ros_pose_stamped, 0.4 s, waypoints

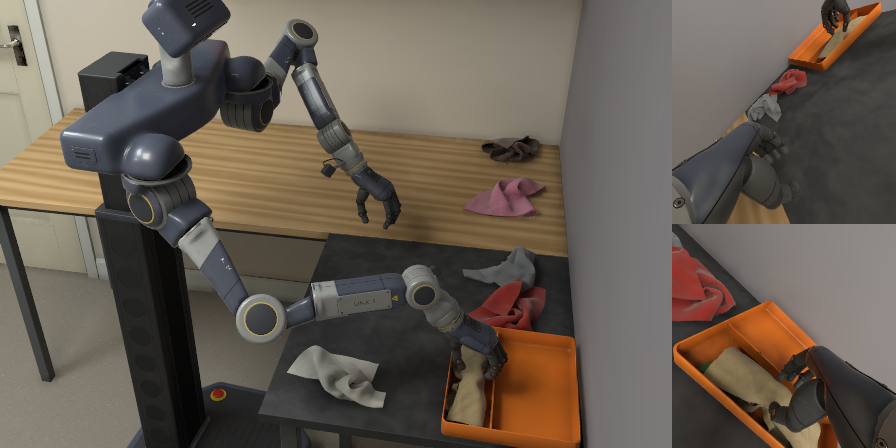R 686 -121 57, 3 0 -100, 97 22 3, 36, tips 16 22 124, 21 69 125, 4 78 125, -12 71 122, -27 73 109. L 381 272 112, 2 0 -100, -99 14 -2, 40, tips 15 -20 124, 21 -75 125, 4 -75 125, -12 -75 122, -28 -77 109. Base. Camera 761 -1295 1129, -25 81 -54, 96 29 -1
right_pose: {position: {x: 0.6861, y: -0.1212, z: 0.0574}, orientation: {x: 0.623, y: 0.782, z: 0.008, w: 0.011}}
right_gripper: {position: 0.0362}
right_thumb: {thumb_x: 0.0164, thumb_y: 0.0224, thumb_z: 0.1236}
right_index: {index_x: 0.0210, index_y: 0.0688, index_z: 0.1249}
right_middle: {middle_x: 0.0040, middle_y: 0.0785, middle_z: 0.1250}
right_ring: {ring_x: -0.0122, ring_y: 0.0712, ring_z: 0.1219}
right_little: {little_x: -0.0275, little_y: 0.0727, little_z: 0.1090}
left_pose: {position: {x: 0.3807, y: 0.2721, z: 0.1121}, orientation: {x: -0.657, y: 0.754, z: -0.006, w: 0.007}}
left_gripper: {position: 0.0401}
left_thumb: {thumb_x: 0.0150, thumb_y: -0.0196, thumb_z: 0.1240}
left_index: {index_x: 0.0206, index_y: -0.0746, index_z: 0.1254}
left_middle: {middle_x: 0.0036, middle_y: -0.0748, middle_z: 0.1251}
left_ring: {ring_x: -0.0121, ring_y: -0.0747, ring_z: 0.1215}
left_little: {little_x: -0.0278, little_y: -0.0769, little_z: 0.1095}
base: {forward: 0.0000, left: 0.0000, turn_left: 0.000}

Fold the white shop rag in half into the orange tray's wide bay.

right_pose: {position: {x: 0.6832, y: -0.1215, z: 0.0700}, orientation: {x: 0.623, y: 0.782, z: 0.008, w: 0.011}}
right_gripper: {position: 0.0381}
right_thumb: {thumb_x: 0.0151, thumb_y: 0.0204, thumb_z: 0.1247}
right_index: {index_x: 0.0210, index_y: 0.0731, index_z: 0.1255}
right_middle: {middle_x: 0.0042, middle_y: 0.0729, middle_z: 0.1254}
right_ring: {ring_x: -0.0122, ring_y: 0.0739, ring_z: 0.1219}
right_little: {little_x: -0.0275, little_y: 0.0755, little_z: 0.1090}
left_pose: {position: {x: 0.3808, y: 0.2720, z: 0.1119}, orientation: {x: -0.657, y: 0.754, z: -0.006, w: 0.007}}
left_thumb: {thumb_x: 0.0151, thumb_y: -0.0196, thumb_z: 0.1240}
left_index: {index_x: 0.0206, index_y: -0.0747, index_z: 0.1254}
left_middle: {middle_x: 0.0041, middle_y: -0.0753, middle_z: 0.1255}
left_little: {little_x: -0.0278, little_y: -0.0764, little_z: 0.1094}
base: {forward: -0.0001, left: 0.0000, turn_left: 0.000}
